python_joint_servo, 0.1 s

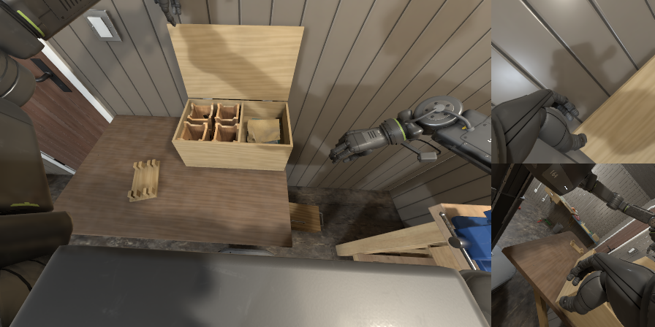R joints 65 79 -71 109 -49 68 100, 404 -261 213, 5 21 -98, -12 97 20, 26, tips 13 20 105, 20 58 106, 5 58 105, -8 34 55, -18 33 50. L joints 111 38 -96 66 75 -51 32, 729 240 440, 34 -2 -94, -94 7 -34, 30, tips 13 -18 104, 20 -61 105, 5 -61 105, -8 -34 56, -18 -33 50. Torso joints 755. Base. Head 3 57. Camera 124 3 611, 54 3 -84, 5 -100 0
right.servo_j([1.143, 1.386, -1.242, 1.907, -0.860, 1.184, 1.743])
right.gripper.move(0.026)
right.move_thumb(0.013, 0.020, 0.105)
right.move_index(0.020, 0.058, 0.106)
right.move_middle(0.005, 0.058, 0.105)
right.move_ring(-0.008, 0.034, 0.055)
right.move_little(-0.018, 0.033, 0.050)
left.servo_j([1.933, 0.662, -1.677, 1.157, 1.315, -0.895, 0.552])
left.gripper.move(0.030)
left.move_thumb(0.013, -0.018, 0.104)
left.move_index(0.020, -0.061, 0.105)
left.move_middle(0.005, -0.061, 0.105)
left.move_ring(-0.008, -0.034, 0.056)
left.move_little(-0.018, -0.033, 0.050)
torso.move(0.755)
base.move(0.000, 0.000, 0.000)
head.move(0.051, 1.002)

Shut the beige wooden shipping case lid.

right.move_ring(-0.008, 0.035, 0.055)
right.move_little(-0.017, 0.033, 0.049)
left.servo_j([1.929, 0.656, -1.675, 1.144, 1.316, -0.890, 0.546])
left.move_little(-0.017, -0.033, 0.049)
